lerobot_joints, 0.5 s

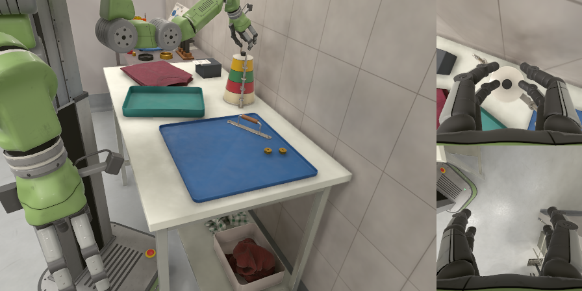R joints 40 -16 90 47 122 153 120, 426 -456 229, 14 1 -99, 74 -66 10, 126, tips 18 -74 147, 18 74 147, -18 74 147, -18 -74 147. L joints 60 -13 85 49 147 104 -121, 357 682 267, 28 50 -82, 88 -48 1, 35, tips 18 26 147, 18 -25 147, -18 -25 146, -18 26 147. Torso joints 792. Base. Camera 688 -668 602, -26 80 -53, 94 34 6
{"right_j1.pos": 40.5, "right_j2.pos": -16.4, "right_j3.pos": 89.7, "right_j4.pos": 47.5, "right_j5.pos": 122.3, "right_j6.pos": 152.9, "right_j7.pos": 119.8, "right_grip.pos": 100, "right_thumb_x.pos": 18.4, "right_thumb_y.pos": -73.8, "right_thumb_z.pos": 146.7, "right_index_x.pos": 18.4, "right_index_y.pos": 73.7, "right_index_z.pos": 146.7, "right_middle_x.pos": -18.4, "right_middle_y.pos": 73.7, "right_middle_z.pos": 146.7, "right_ring_x.pos": -18.4, "right_ring_y.pos": -73.7, "right_ring_z.pos": 146.7, "left_j1.pos": 60.2, "left_j2.pos": -13.1, "left_j3.pos": 85.2, "left_j4.pos": 49.1, "left_j5.pos": 146.9, "left_j6.pos": 104.2, "left_j7.pos": -121.4, "left_grip.pos": 28, "left_thumb_x.pos": 18.5, "left_thumb_y.pos": 25.6, "left_thumb_z.pos": 146.9, "left_index_x.pos": 18.4, "left_index_y.pos": -25.3, "left_index_z.pos": 146.8, "left_middle_x.pos": -18.4, "left_middle_y.pos": -24.7, "left_middle_z.pos": 146.3, "left_ring_x.pos": -18.4, "left_ring_y.pos": 25.9, "left_ring_z.pos": 146.9, "t1.pos": 791.8, "forward.pos": 0.0, "left.pos": 0.0, "turn_left.pos": 0.0}

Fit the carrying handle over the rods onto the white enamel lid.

{"right_j1.pos": 40.5, "right_j2.pos": -16.4, "right_j3.pos": 89.8, "right_j4.pos": 47.5, "right_j5.pos": 122.3, "right_j6.pos": 152.9, "right_j7.pos": 119.8, "right_grip.pos": 100, "right_thumb_x.pos": 18.4, "right_thumb_y.pos": -73.8, "right_thumb_z.pos": 146.7, "right_index_x.pos": 18.4, "right_index_y.pos": 73.6, "right_index_z.pos": 146.7, "right_middle_x.pos": -18.4, "right_middle_y.pos": 73.6, "right_middle_z.pos": 146.7, "right_ring_x.pos": -18.4, "right_ring_y.pos": -73.6, "right_ring_z.pos": 146.7, "left_j1.pos": 51.6, "left_j2.pos": -7.3, "left_j3.pos": 86.3, "left_j4.pos": 45.6, "left_j5.pos": 136.6, "left_j6.pos": 115.4, "left_j7.pos": -102.4, "left_grip.pos": 28, "left_thumb_x.pos": 18.5, "left_thumb_y.pos": 26.0, "left_thumb_z.pos": 146.9, "left_index_x.pos": 18.4, "left_index_y.pos": -25.8, "left_index_z.pos": 146.8, "left_middle_x.pos": -18.4, "left_middle_y.pos": -26.1, "left_middle_z.pos": 146.3, "left_ring_x.pos": -18.4, "left_ring_y.pos": 25.9, "left_ring_z.pos": 146.9, "t1.pos": 791.9, "forward.pos": 0.1, "left.pos": 0.0, "turn_left.pos": 0.0}
